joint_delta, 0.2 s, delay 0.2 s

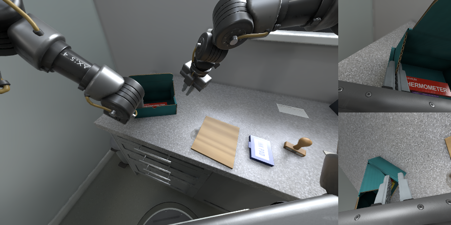R joints 133 27 -116 112 -59 13 49, 553 -151 137, 36 17 -92, -72 -58 -39, 16. L joints 127 -1 -128 125 -73 -42 38, 590 98 92, 89 -1 -46, -1 -100 0, 2. Torso joints 634. Base. Head -8 44. Camera 131 -12 424, 71 -10 -70, -14 -99 0

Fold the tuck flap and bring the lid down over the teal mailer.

R460545534353515703627505 L500501500501501499502498 B500500500
